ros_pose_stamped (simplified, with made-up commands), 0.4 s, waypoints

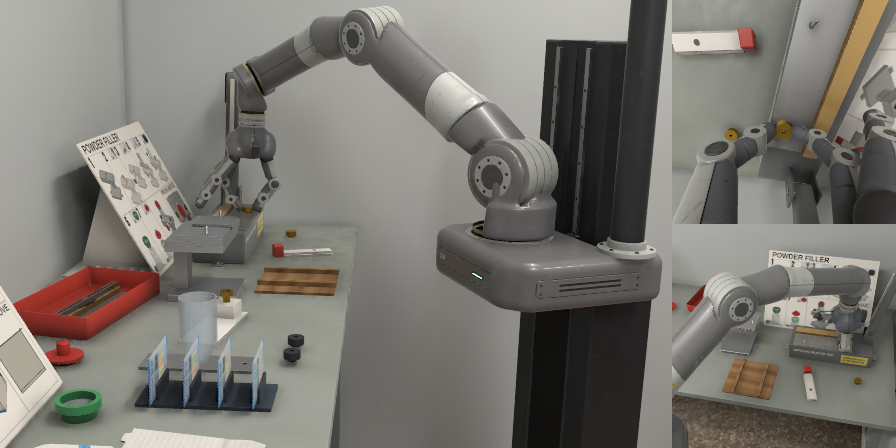R 361 -643 97, 5 -1 -100, 98 -18 5, 20, tips 0 -22 176, 30 108 170, 0 20 177, -30 106 171. Base. Camera 818 1273 493, -32 -92 -22, -94 33 2
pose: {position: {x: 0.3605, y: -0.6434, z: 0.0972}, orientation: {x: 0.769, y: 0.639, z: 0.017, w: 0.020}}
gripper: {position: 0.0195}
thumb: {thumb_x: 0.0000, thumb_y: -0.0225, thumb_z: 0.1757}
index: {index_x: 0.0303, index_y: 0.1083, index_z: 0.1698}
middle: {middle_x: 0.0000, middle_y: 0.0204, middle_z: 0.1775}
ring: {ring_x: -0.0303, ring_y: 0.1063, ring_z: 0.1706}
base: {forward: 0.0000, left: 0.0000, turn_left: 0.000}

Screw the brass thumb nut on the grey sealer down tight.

pose: {position: {x: 0.3604, y: -0.6436, z: 0.0983}, orientation: {x: 0.857, y: 0.514, z: 0.011, w: 0.021}}
gripper: {position: 0.0188}
thumb: {thumb_x: 0.0000, thumb_y: -0.0228, thumb_z: 0.1758}
index: {index_x: 0.0303, index_y: 0.1081, index_z: 0.1694}
middle: {middle_x: 0.0000, middle_y: 0.0211, middle_z: 0.1778}
ring: {ring_x: -0.0303, ring_y: 0.1071, ring_z: 0.1703}
